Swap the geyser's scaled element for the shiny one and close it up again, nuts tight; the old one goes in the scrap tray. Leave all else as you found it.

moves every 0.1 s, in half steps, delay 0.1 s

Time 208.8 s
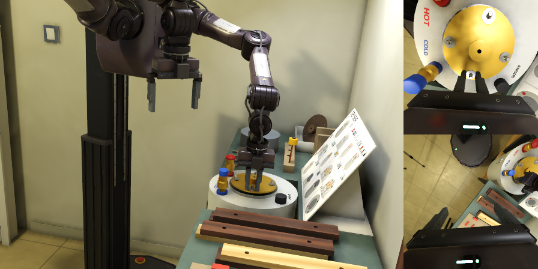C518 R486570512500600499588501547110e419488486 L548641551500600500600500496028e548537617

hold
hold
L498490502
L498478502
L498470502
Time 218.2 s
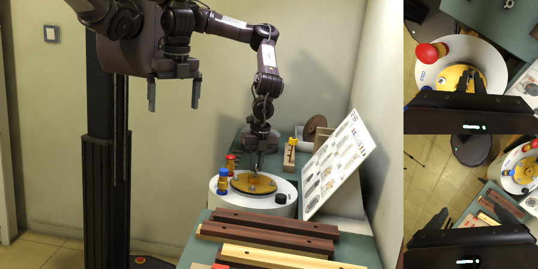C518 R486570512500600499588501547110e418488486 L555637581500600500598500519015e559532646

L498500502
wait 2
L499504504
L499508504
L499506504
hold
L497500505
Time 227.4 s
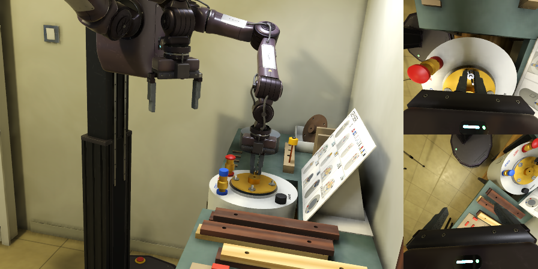C518 R486570512500600499588501547110e418488486 L555640581500600500598500479015e559530643

L498500500498558500500
L496500501500568500500
L496500501500566500500e500478484
L496498501500542500500
hold
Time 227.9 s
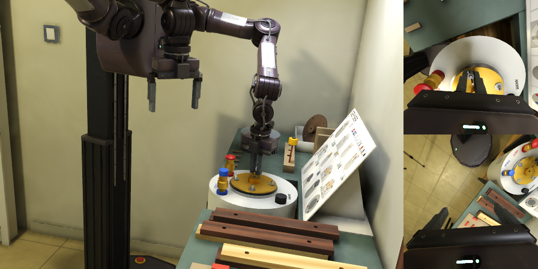C518 R486570513500600499588501547110e418488486 L555640581500600500577500436015e559527641

hold
L496498503500502500523
hold
hold
hold
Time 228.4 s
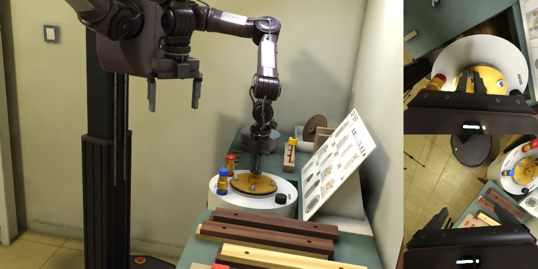C518 R486570512500600499588501547110e418488486 L555640581500600500573500431015e559526640

L498500502
hold
L500498502
L500488502
L498478502
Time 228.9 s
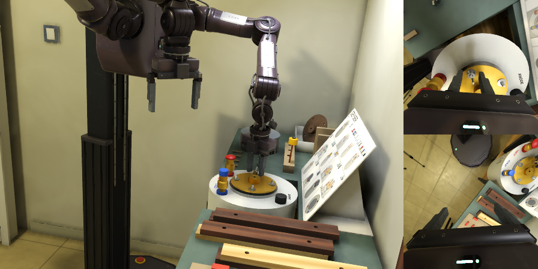C518 R486570512500600499588501547110e418488486 L555640580500600501573500431038e559526640

L499472504
L501470506498498500500
L504468526500490500500
L511470551500482500500
L519482578498478500500
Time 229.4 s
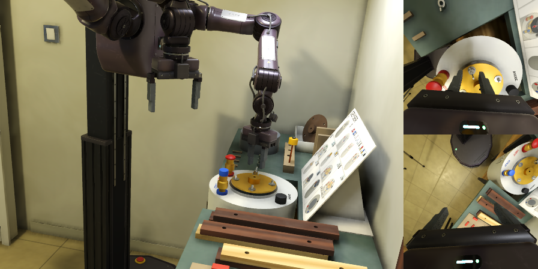C518 R486570512500600499588501547110e418488486 L555632583500600500575500434038e560522644

L523496600500476500500e502486587
L526504607500474500500
L523506606500474500500
L523510606500474500500
L523512606500474502500e472512597
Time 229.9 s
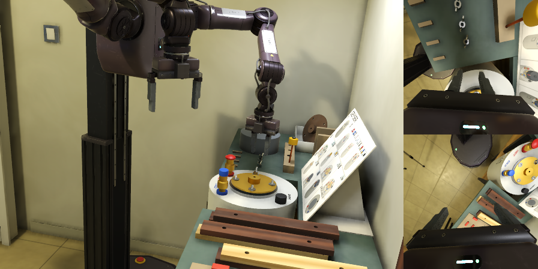C518 R486569513500600499588501547110e418488486 L561631608500600500588500453038e559519670

L525514605500474502500e466516588
L524520598500476500500
L513538563500480498500
L504548526502484500500
L501532504502490500500
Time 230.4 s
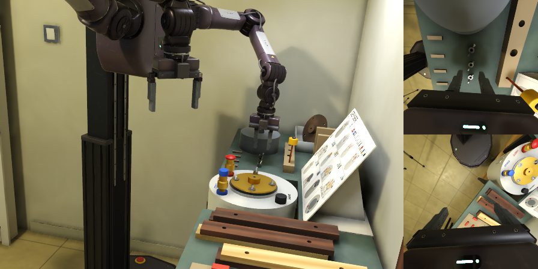C518 R486569513500600499588501547110e419488486 L567637634500600499597500475038e551523691

hold
hold
hold
hold
hold
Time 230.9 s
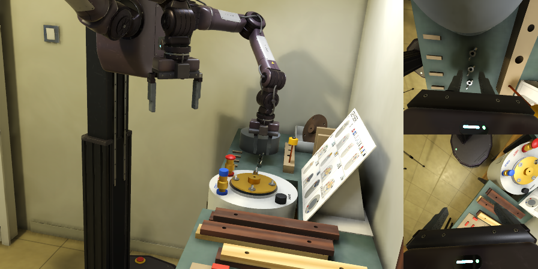C518 R486570513500600499588501547110e418488486 L567642634500600500598500479038e551525690

hold
L500498498
hold
hold
hold
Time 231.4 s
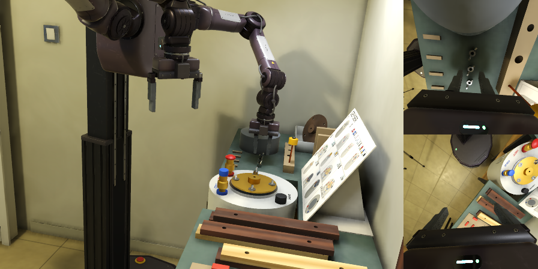C518 R486570513500600499588501547110e419488486 L567641634500600500598500479038e551525689

L496518503
L499534504e501526492
L498536502e501528492
L498528502
L498520500
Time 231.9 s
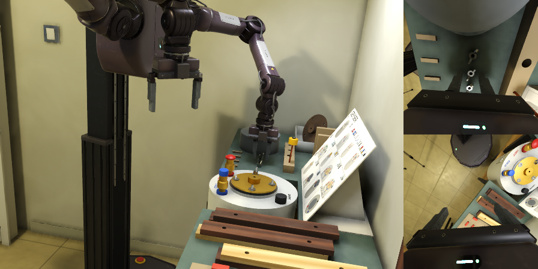C518 R486570513500600499588501547110e418488486 L567648634500600500598500479038e552529688

L498512500
hold
L498500502
L498500502500500500462
hold
L498498500
hold
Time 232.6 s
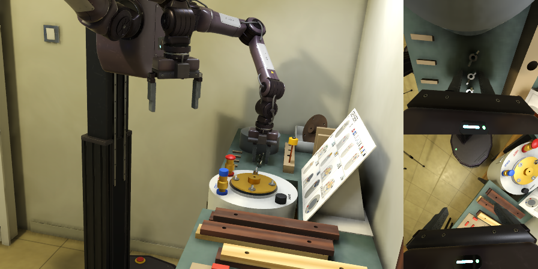C518 R486569513500600499588501547110e418488486 L567651634500600500598500479038e552530687

hold
hold
hold
hold
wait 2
L498474500
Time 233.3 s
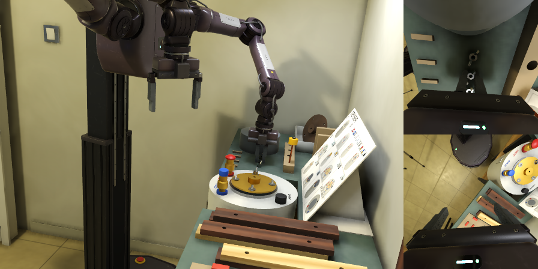C518 R486569513500600499588501547110e418488486 L567651634500600500598500479015e552530687

L498446498
L493430481500498500500
L486428458500494500500
L478446432500490500500
L473470413500488500500e530500429
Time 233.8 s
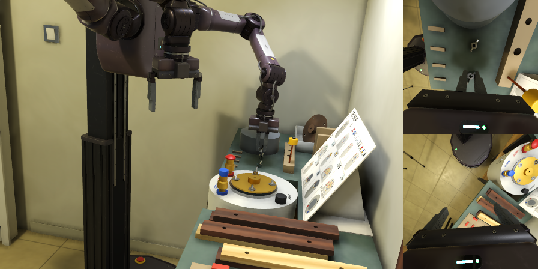C518 R486569513500600499588501547110e418488486 L566635628500600500598500482015e551525689

L470482403500486500500e532502415
L472484401500486500500
L470486405500486500500
L472488405500486500500
L474492405498488500500
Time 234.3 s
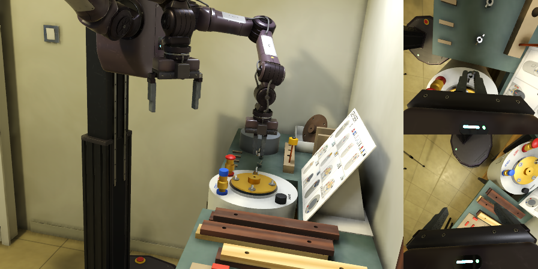C518 R486570512500600499588501547110e419488486 L558631601500600500600500495015e559527669

L476496402498488500500
L478498402500486500500e496510402
L480498404500486500500e490506400
L480498406500486500500
L479498410498488498500
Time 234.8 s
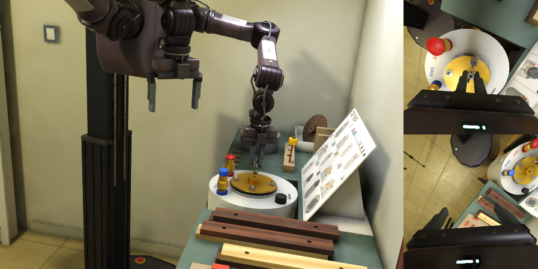C518 R486570512500600499588501547110e418488486 L553630573500600500600500508015e559530643

L480498418498490498500
L486500429500490500500
L488506445500492500500
L490514461498494500500
L495522480
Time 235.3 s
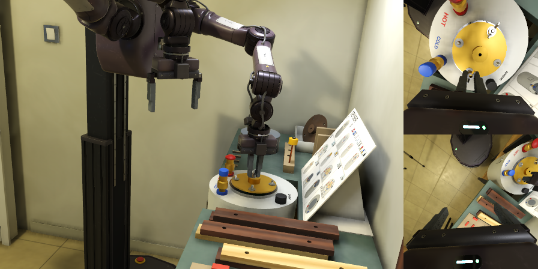C518 R486570512500600499588501547110e418488486 L548631553500600501598500518015e552534622

L500524498
L499514504
hold
hold
hold
L500502502
